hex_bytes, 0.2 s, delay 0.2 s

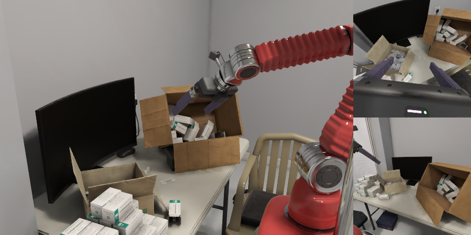R 54 335 1050, -50 69 53, 81 16 56, 128. Camera 1490, 0 32 95, 100 0 0

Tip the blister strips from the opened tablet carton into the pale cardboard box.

79A82993C84A6C193B000
